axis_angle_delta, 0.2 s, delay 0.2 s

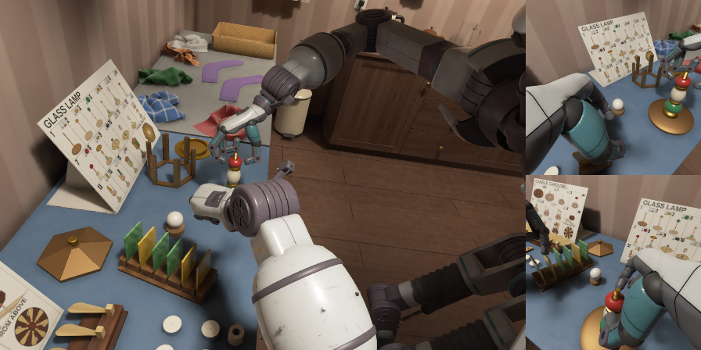R 659 -188 903, -7 42 -90, 98 21 3, 29, tips 25 24 134, 25 92 136, 9 55 82. L 659 46 923, -14 -40 -90, -94 33 -1, 27, tips 22 -25 153, 22 -91 155, 9 -55 92. Base. Camera 618 588 1481, -4 -79 -61, -99 -6 14

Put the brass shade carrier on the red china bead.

right position: 0.0 0.0 0.0; gripper: 5.0; thumb: -0.3 -1.5 1.8; index: -0.4 1.4 1.9; middle: 0.0 -0.1 1.0
left position: 0.0 0.0 0.0; gripper: 2.7; thumb: 0.0 0.0 0.0; index: 0.0 0.0 0.0; middle: 0.0 0.0 0.0
base: 0.0 0.0 0.0
